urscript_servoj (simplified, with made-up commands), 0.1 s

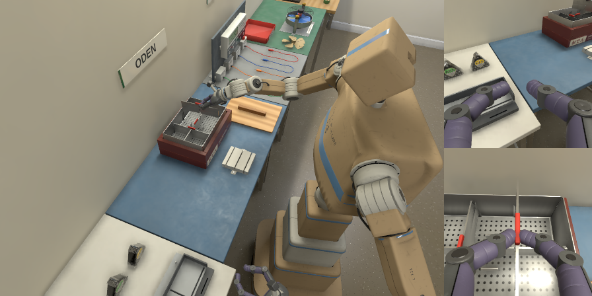R joints 36 26 -26 89 -18 -71 148, 609 -335 204, 74 -21 -64, -27 -96 0, 0, tips 0 -9 144, 0 7 145. L joints -42 52 50 109 -52 28 135, 340 430 259, 72 -60 -34, -64 -77 0, 18, tips 0 18 146, 0 -17 146. Torso joints 644. Base. Camera 367 724 1150, 9 -64 -76, -99 -14 1
right: servoj([0.6213, 0.4506, -0.4540, 1.5617, -0.3115, -1.2340, 2.5911])
right: rq_move(255)
right: set_thumb([0.000, -0.009, 0.144])
right: set_index([0.000, 0.007, 0.145])
left: servoj([-0.7407, 0.9038, 0.8675, 1.9072, -0.9146, 0.4890, 2.3508])
left: rq_move(219)
left: set_thumb([0.000, 0.018, 0.146])
left: set_index([0.000, -0.017, 0.146])
set_torso([0.644])
set_base([0.000, 0.000, 0.0000])

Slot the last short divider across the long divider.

right: servoj([0.6215, 0.4590, -0.4755, 1.5528, -0.2900, -1.2169, 2.5931])
right: set_thumb([0.000, 0.015, 0.129])
right: set_index([0.000, -0.029, 0.119])
left: rq_move(220)
left: set_index([0.000, -0.016, 0.146])
set_base([0.000, 0.000, -0.0001])
